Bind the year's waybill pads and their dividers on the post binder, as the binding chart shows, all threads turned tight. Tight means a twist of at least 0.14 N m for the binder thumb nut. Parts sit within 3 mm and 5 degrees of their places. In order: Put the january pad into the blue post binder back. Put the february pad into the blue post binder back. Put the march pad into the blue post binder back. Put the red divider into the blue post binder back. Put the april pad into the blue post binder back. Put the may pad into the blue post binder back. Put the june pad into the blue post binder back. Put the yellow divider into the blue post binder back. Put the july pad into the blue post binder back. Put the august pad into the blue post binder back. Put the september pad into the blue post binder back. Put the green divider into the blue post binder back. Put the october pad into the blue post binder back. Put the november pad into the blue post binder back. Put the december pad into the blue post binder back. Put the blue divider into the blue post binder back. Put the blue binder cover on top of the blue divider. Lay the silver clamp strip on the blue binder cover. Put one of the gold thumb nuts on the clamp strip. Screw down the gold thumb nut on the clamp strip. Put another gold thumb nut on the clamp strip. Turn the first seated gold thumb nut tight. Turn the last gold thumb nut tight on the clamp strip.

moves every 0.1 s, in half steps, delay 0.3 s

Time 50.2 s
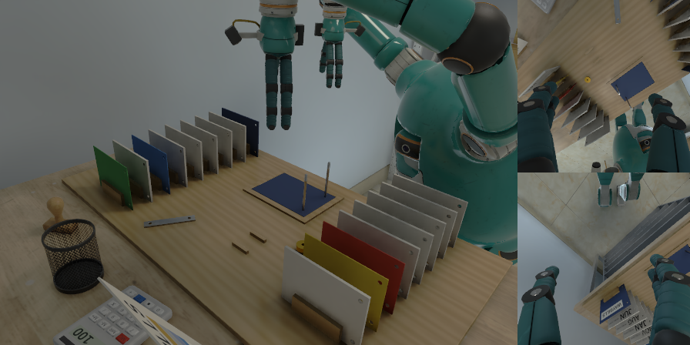C529 R551574527500600500506500400126t500425646i512574647m488574647e562532599 L512560421500600500493500600126t500575645i512426647m488426647e579526399

hold
B502499503
B505497512
B511494524
B517491536
B522488547
B526486556
B530485564
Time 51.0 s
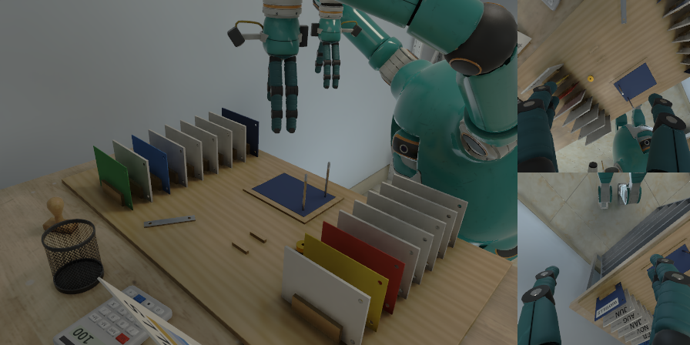C529 R546574522500600500513500401126t500425646i512574647m488574647e552532595 L513559415500600500486500599126t500575645i512426647m488426647e581526397

B532484570
B534483574
B535482575
B536482575
B535483574
